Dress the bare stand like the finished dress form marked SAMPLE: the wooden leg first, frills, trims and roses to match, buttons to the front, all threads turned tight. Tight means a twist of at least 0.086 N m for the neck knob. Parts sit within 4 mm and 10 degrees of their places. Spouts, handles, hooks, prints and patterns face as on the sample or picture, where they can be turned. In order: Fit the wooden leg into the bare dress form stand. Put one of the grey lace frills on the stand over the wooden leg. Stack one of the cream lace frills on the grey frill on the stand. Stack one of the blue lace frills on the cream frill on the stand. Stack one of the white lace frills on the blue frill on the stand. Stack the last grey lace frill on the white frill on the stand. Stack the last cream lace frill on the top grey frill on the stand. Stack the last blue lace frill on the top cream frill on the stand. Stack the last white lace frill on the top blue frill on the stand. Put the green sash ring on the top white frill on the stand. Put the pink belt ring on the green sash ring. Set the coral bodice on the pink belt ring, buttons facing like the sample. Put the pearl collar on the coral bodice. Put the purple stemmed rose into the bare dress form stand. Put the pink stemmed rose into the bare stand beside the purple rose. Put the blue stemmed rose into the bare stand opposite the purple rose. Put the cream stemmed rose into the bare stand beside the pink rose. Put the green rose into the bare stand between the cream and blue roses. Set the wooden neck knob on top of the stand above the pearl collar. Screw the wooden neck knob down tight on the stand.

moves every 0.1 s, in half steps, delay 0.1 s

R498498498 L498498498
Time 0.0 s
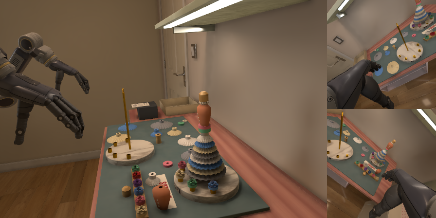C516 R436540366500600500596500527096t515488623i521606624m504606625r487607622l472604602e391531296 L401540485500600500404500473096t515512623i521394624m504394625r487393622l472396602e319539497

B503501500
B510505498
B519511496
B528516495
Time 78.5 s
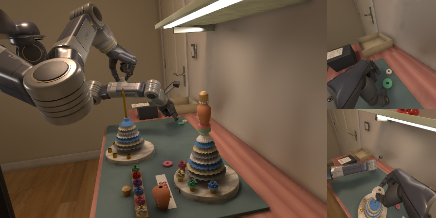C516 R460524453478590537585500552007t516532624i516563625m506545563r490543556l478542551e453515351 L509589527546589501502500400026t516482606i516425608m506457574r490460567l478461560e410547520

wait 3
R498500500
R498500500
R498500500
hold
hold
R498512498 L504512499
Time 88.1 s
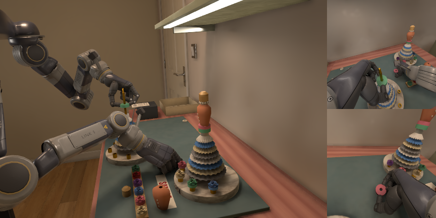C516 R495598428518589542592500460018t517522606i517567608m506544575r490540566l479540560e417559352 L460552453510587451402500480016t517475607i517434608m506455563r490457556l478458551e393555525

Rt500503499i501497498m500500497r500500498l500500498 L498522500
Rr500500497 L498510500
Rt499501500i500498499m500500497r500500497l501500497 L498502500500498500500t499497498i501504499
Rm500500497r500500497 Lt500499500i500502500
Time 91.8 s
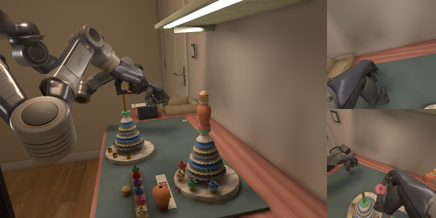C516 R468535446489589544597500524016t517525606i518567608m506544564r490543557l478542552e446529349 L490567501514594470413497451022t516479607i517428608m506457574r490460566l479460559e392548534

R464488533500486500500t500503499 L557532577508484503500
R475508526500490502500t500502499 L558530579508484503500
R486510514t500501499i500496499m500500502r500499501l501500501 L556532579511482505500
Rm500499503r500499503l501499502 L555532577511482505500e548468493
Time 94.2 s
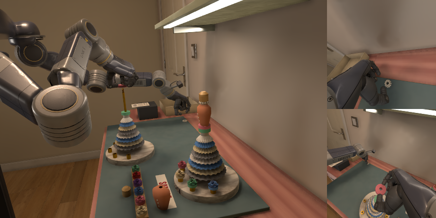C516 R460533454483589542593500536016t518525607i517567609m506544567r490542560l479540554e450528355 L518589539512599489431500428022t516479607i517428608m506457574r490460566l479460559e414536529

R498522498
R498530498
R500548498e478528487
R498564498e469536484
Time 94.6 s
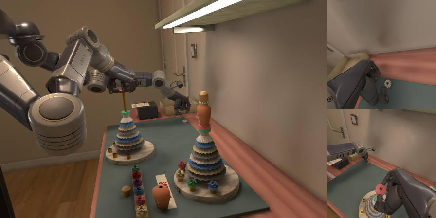C516 R460539454483589542593500536016t517524607i517567608m506544568r490541560l479540554e447532353 L518589539511599489431500428022t516479607i517428608m506457574r490460566l479460559e414536529

R498566498e466538487
R498558498
R498542498
R498526498
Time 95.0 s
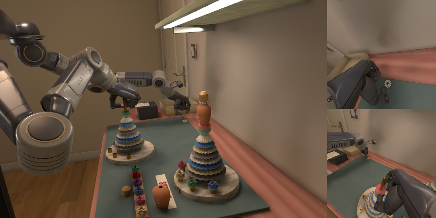C516 R460553454483589543593500536016t517524607i517567608m506544568r490541560l479540554e440540350 L518589539512599489431500428022t516479607i517428608m506457574r490460566l479460559e414536529

R498512500
R500502498500498498500i500497499
Rt500501500i500499500
R498500500500502500500t500499500i500501500
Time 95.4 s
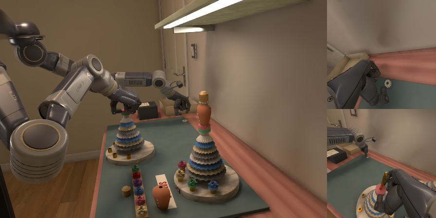C516 R460556454484589542593500537016t517524606i517567608m506544568r490541560l479540554e438542349 L518589539512599489431500428022t516479607i517428608m506457574r490460566l479460559e414536529

Rt500497500i500502500
Rt500496500i500504500
Rt499495500i499505500
Ri499507500m500500503r500500502l500500502
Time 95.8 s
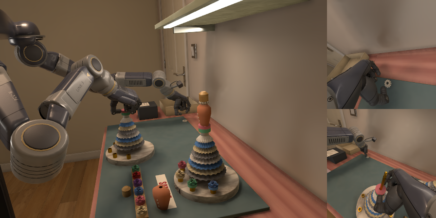C516 R460556454484589542593500536020t517522607i517569608m506544568r490541560l479540554e438542350 L518589539511599489431500428022t516479607i517428608m506457574r490460566l479460559e414536529

Rm500500504r500499503l500499503
R498496498m500500504r500499503
R499490494i500500499m500500503r500500502l500499502
R501484490r500500502l500500502
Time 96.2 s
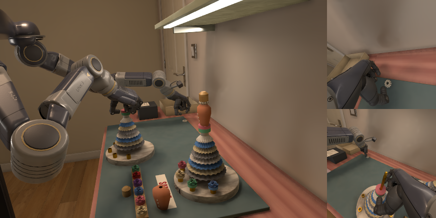C516 R460556454484589542593500536027t516518606i516576608m506544572r490540563l479539557e438542350 L518589539511599489431500428022t516479607i517428608m506457574r490460566l479460559e414536529

R501480490r500500502
R501482492m500500501
R499490496
R500496498
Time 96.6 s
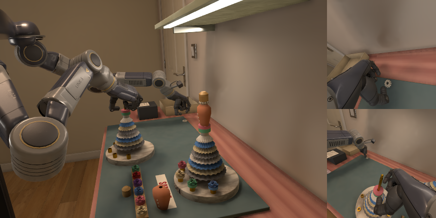C516 R461553452484589542593500536026t516518606i516575607m506544574r490540565l478539559e439540349 L518589539512599489431500428022t516479607i517428608m506457574r490460566l479460559e414536529

hold
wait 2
Rt501498504i499504506
Rt502491513i498513515
Rt502481516i499523515
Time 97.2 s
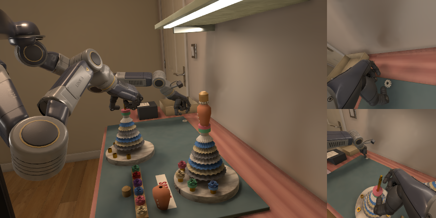C516 R461552452484589542593500536027t516518608i516576609m506544574r490540566l478539559e439540349 L518589539511599489431500428022t516479607i517428608m506457574r490460566l479460559e414536529

Rt498475511i501524508
Rt498480504i501514502
Rt499490500i501505499
Rt499496499i500501500
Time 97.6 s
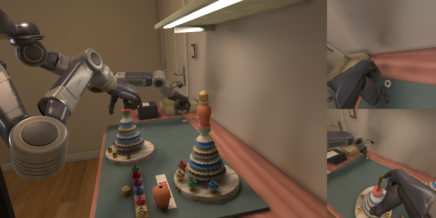C516 R461552452484589542593500536068t516492624i515605624m506544574r490540566l478539559e439540349 L518589539511599489431500428022t516479607i517428608m506457574r490460566l479460559e414536529

hold
hold
R504504483500496500500t500506501i500493502
R513510466500492500500t500516502i500488502e477496463
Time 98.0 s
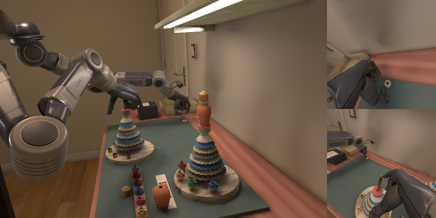C516 R461552452484589542593500536072t515488623i515606624m506544574r490540566l478539559e439540349 L518589539511599489431500428022t516479607i517428608m506457574r490460566l479460559e414536529

R522514444500490500500t500516501i500485501
R530518427498486498500t500512500i500488500
R533522419498482498500t500510500i500489500
R537524416500482500500i500490500
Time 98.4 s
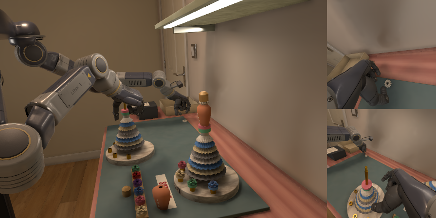C516 R466556441481590540590500543047t516505625i515589625m506544574r490540566l478539559e430540338 L518589539511599489431500428022t516479607i517428608m506457574r490460566l479460559e414536529

R538522414500482500500t500506500i500496500e453488454
R538522414498482498500i500497500e463486465
R538520414497480496500t500503500e472490476
R538518414498480498500t500501500i500496500m500500499e482492484
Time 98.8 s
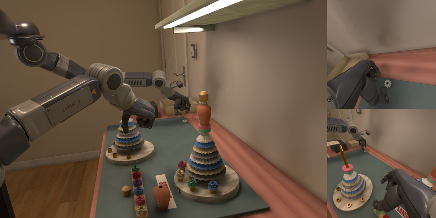C516 R474561421476590537584500555035t516513625i515581626m506544574r490540566l478539559e419538328 L518589539511599489431500428022t516479607i517428608m506457574r490460566l479460559e414536529

R540518414498482498500t500501500i500499500m499500500e493492491
R538518414498482498500m499500500e501490494
R538516414498480498500m500500501e507488495
R539516416498480498500m501500500e516486500
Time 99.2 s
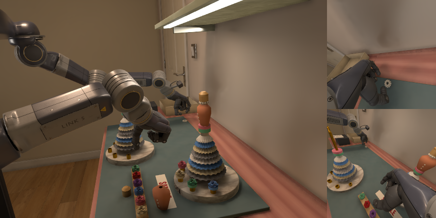C516 R483565402472590532575500566032t515514625i515579626m506544574r490540566l478539559e416537325 L518589539511599489431500428022t516479607i517428608m506457574r490460566l479460559e414536529

R539518416498482498500e523484503
R537520416498482498500e529482504
R530524427498482498500e531484508
R524528438500484498500e528488510
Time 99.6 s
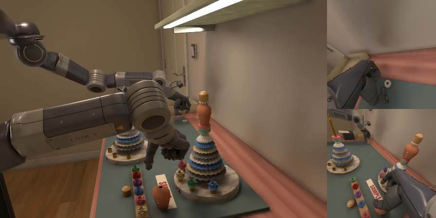C516 R492570383468591527565500576032t515514625i515579626m507544574r490540566l478539559e420533325 L518589539512599489431500428022t516479607i517428608m506457574r490460566l479460559e414536529

R511530462500488498500
R500528484498494498500
R495516497
hold
